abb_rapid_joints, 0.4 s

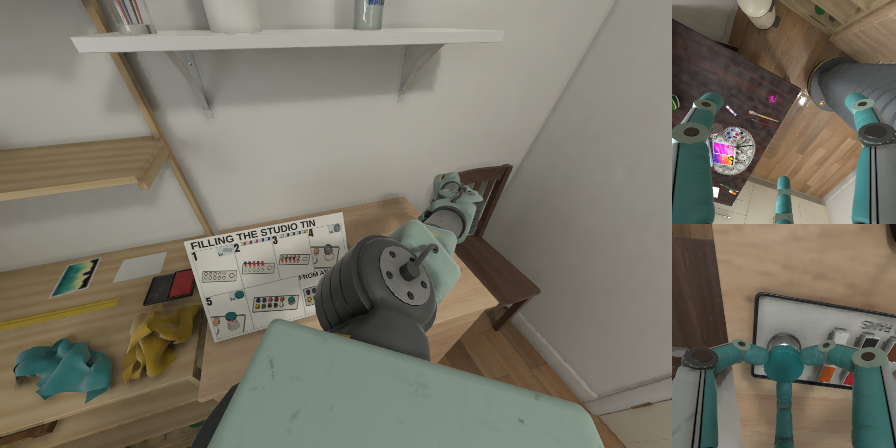R joints 119 123 -125 29 -113 85 60, -138 -800 39, -1 0 -100, 99 11 -1, 37, tips 0 -27 132, 23 14 132, -23 13 132. L joints -11 141 10 101 -68 92 -103, 398 389 466, 0 0 -100, 0 -100 0, 142, tips 0 82 147, 71 -41 147, -71 -41 147. Torso joints 442. Base. Head -74 42. Camera 44 -82 684, 20 -71 -67, -96 -27 0
T_ROB_R: MoveAbsJ [119.0,123.4,-125.5,29.1,-113.4,84.7,59.8], vmax, fine, tool0;
T_ROB_R: g_MoveTo 37.2;
T_ROB_R: Set_thumb [0.0,-26.7,132.1];
T_ROB_R: Set_index [22.9,13.7,132.3];
T_ROB_R: Set_middle [-22.8,13.3,132.1];
T_ROB_L: MoveAbsJ [-11.2,141.1,9.9,100.7,-68.3,91.9,-102.7], vmax, fine, tool0;
T_ROB_L: g_MoveTo 142.1;
T_ROB_L: Set_thumb [0.0,82.0,146.6];
T_ROB_L: Set_index [71.1,-41.0,146.5];
T_ROB_L: Set_middle [-71.1,-41.0,146.5];
Set_torso [441.8];
Set_base [0.0,0.0,0.0];
Set_head [-74.5,42.0];

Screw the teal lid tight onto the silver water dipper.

T_ROB_R: MoveAbsJ [121.8,124.2,-120.4,28.5,-121.2,87.5,116.6], vmax, fine, tool0;
T_ROB_R: g_MoveTo 22.0;
T_ROB_R: Set_thumb [0.0,-23.5,131.0];
T_ROB_R: Set_index [18.5,11.1,130.6];
T_ROB_R: Set_middle [-19.5,11.1,130.9];
T_ROB_L: MoveAbsJ [-11.2,141.2,9.9,100.6,-68.3,92.0,-102.7], vmax, fine, tool0;
Set_base [0.1,0.0,0.0];
